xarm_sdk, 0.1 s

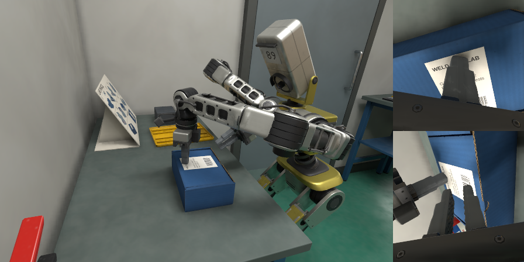R 363 54 925, 84 2 -54, -54 2 -84, 14. L 497 75 893, 1 0 -100, -53 -85 0, 0. Base. Camera 661 690 1269, -29 -87 -39, -95 30 3
right.set_servo_cartesian([362.7, 54.2, 925.0, -122.6, 1.4, -89.6])
right.set_gripper_position(108)
left.set_servo_cartesian([496.6, 75.4, 892.7, -180.0, -0.6, -32.0])
left.set_gripper_position(0)
base.move(0.0, 0.0, 0.0)

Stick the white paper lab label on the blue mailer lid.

right.set_servo_cartesian([391.3, 15.8, 943.2, -127.3, 1.5, -87.7])
right.set_gripper_position(185)
left.set_servo_cartesian([488.4, 76.5, 897.3, -180.0, 0.0, -32.1])
base.move(-0.1, 0.0, 0.0)
